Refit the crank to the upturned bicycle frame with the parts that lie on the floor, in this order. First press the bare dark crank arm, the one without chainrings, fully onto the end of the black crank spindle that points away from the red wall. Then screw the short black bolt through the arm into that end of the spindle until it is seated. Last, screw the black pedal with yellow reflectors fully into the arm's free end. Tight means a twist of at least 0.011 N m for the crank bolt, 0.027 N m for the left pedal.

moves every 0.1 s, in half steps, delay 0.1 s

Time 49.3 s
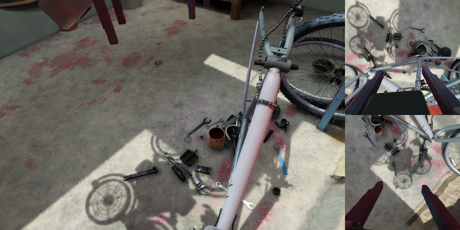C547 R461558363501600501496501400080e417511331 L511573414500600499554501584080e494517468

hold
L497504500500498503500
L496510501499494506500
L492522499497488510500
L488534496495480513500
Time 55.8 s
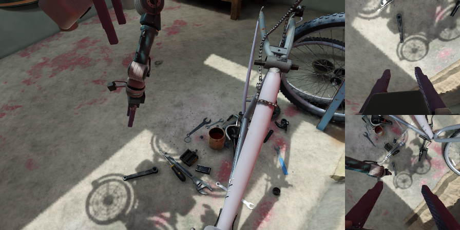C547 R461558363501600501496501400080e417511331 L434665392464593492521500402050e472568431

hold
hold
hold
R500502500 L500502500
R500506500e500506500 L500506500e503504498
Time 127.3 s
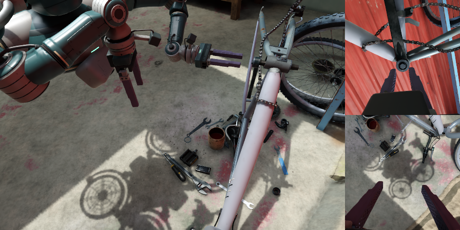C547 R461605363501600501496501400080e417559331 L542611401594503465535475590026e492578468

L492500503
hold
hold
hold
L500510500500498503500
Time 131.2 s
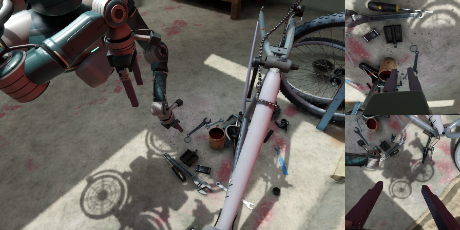C547 R461605363501600501496501400080e417559331 L483712414526593527429499570020e469618437

R500526500e500526500 L500526500e503526500
R500534500e500536500 L500536500e501536502
R500544500e500544500 L500546500e499544498
R500552500e500550500 L500554500e495546493
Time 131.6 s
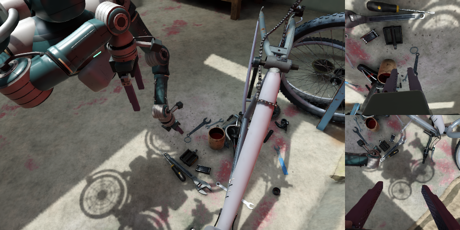C547 R461611363501600501496501400080e417566330 L483718414526593527428499570020e469625437

R500556500e499552498 L502556499e493548493
R500550500e499548498 L502548499e497546500
R500546500e500546500 L500546500e500544500
R500544500e500544500 L500546500e500544500
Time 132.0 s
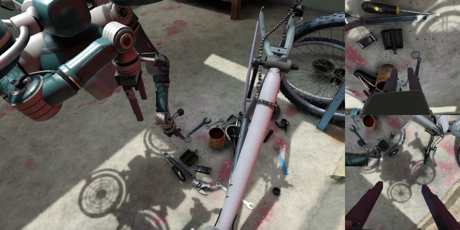C547 R461623363501600501496501400080e417576330 L483729414526593527428499570020e468635436

R500544500e500544500 L499544498e500544500
R500544500e500544500 L500544500e501544502
R500546500e500546500 L500546500e501544502
R500546500e500546500 L500546500e501544502
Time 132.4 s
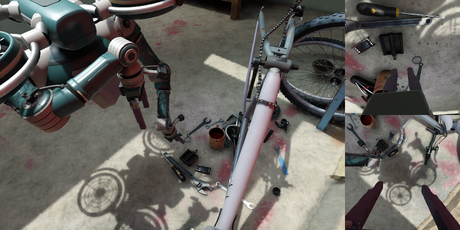C547 R461632363501600501496501400080e417586330 L483739414526593527428499570020e468644436

R500544500e500544500 L500544500e500544503
R500542500e500544500 L500542500e500544503
R500542500e500542500 L500542500e502542503
R500544500e500544500 L500544500e501544502
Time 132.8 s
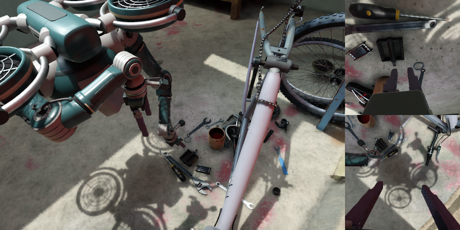C547 R461642363501600501496501400080e417595330 L483748414526593527428499570020e468654436

R500546500e500546500 L500546500e500544500
R500546500e500546500 L500546500e500544500
R500542500e500544500 L500542500e501544502
R500540500e500542500 L500540500e502542503
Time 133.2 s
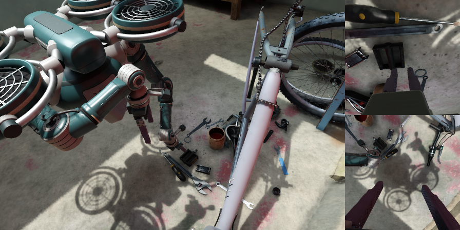C547 R461651363501600501496501400080e417605330 L483758414526593527428499570020e468663436

R500534500e500538500 L500534500e505540507
R500526500e501530502 L500526500e507534510
R500514500 L500514500
hold
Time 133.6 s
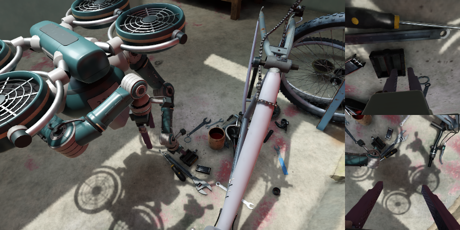C547 R461658363501600500496501400080e417611331 L483764414526593527428499570020e469670437

hold
hold
hold
hold
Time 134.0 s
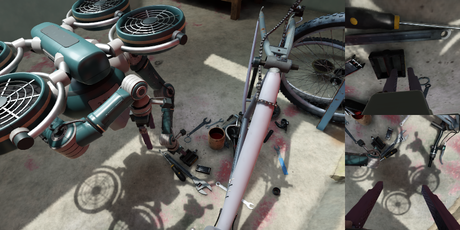C547 R461658363501600501496501400080e417611330 L483764414526593527428499570020e469670437

L501508502
R500500500 L502516506
L503526508
L504532509500502500500
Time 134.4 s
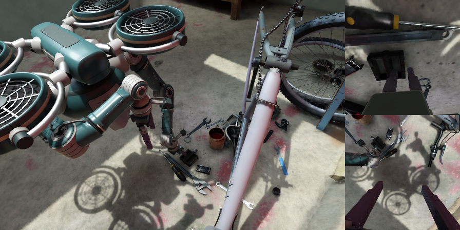C547 R461658363501600501496501400080e417611330 L483767415526593527428499570020e468670435

L506532508
L506528508
L506520505
L505512504
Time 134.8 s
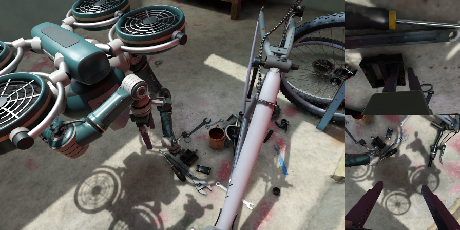C547 R461658363501600501496501400080e417611330 L485773416526593527429499570020e464672431

L501506502
L500502500
hold
L500500500500500500480
L500500500
hold
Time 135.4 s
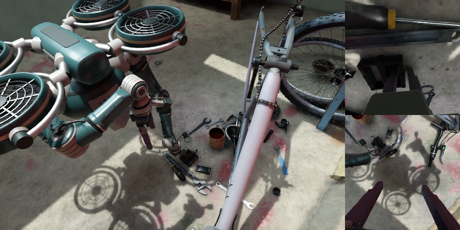C547 R461658363501600501496501400080e417611330 L485774417526593527429499570020e463672430

hold
hold
hold
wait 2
L500496500
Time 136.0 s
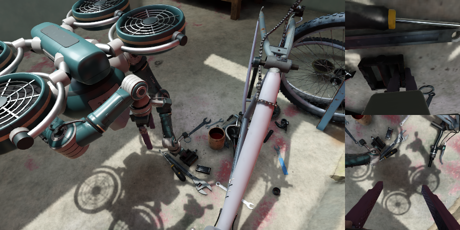C547 R461658363501600501496501400080e417611330 L485774416526593527429500570010e463672430

L500488500
L500476500
L500466503
L496450505
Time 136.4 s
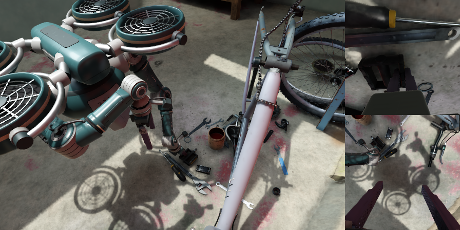C547 R461658363501600501496501400080e417611330 L484769416526593527429500570010e467671435

L493438507
L490436510
L489440508
L492456506
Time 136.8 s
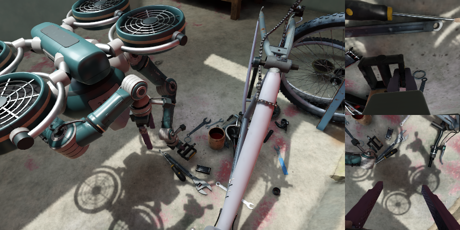C547 R461658363501600501496501400080e417611330 L482756418526593527429500570010e473667446

L493472505
L497486502
hold
hold
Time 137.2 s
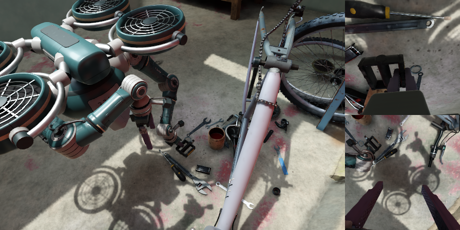C547 R461658363501600501496501400080e417611330 L482753419526593527429499570010e475666448

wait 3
R500490500e500492500 L499490498e502490499
R500476500e500476500 L500476500e502474499
R500460500e500460500 L502458499e503460500
R502450499e501452502 L503448500e505454504
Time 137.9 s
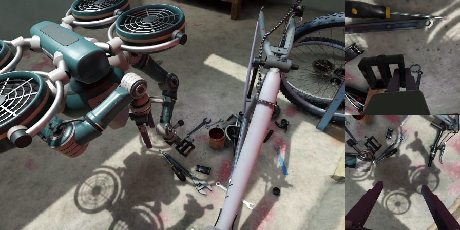C547 R461654363501600501496501400080e417606331 L481749419526593527429499570010e475661448

R502450499e501454502 L502450499e502456503
R501452502e501454502 L500452500e501456502
R500458500e500458500 L500458500e500458500
R500462500e500460500 L500460500e500458500
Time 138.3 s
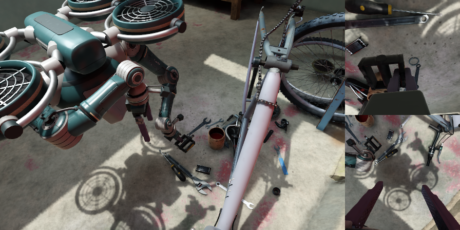C547 R461644363501600501496501400080e418597331 L482739419526593527429499570010e476652448

R500464500e500462500 L500462500e499458498
R500472500e499468498 L499472498e495464496
Le495480496
L500496500
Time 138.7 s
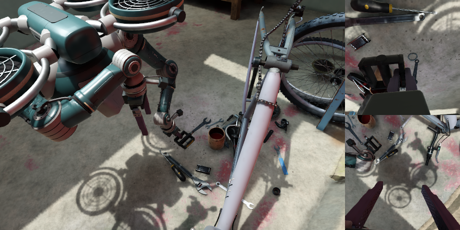C547 R461637363501600501496501400080e417590330 L482732418526593527429499570010e475645447

R500500500 L500498500499500498500
hold
hold
L510498500497502500500
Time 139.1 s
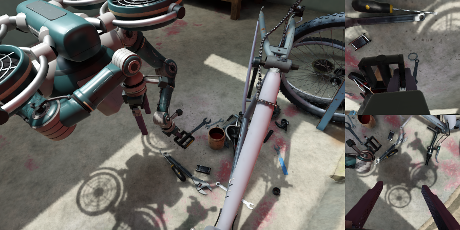C547 R461637363501600501496501400080e417591331 L481732418526593527429500570010e475645447

L520498498492506499500
L535496494485514496500
L546494492479520495500
L550488491475524496500
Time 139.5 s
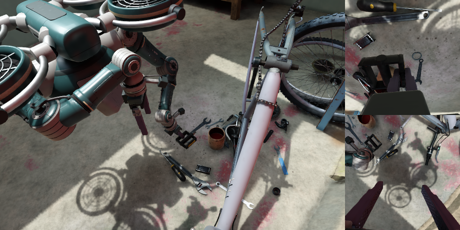C547 R461637363501600501496501400080e417590331 L487732417529594518434507575010e478642452

L549484490475526496500
L542480490475528496500
L535478490473528497500
L526474489474528499500
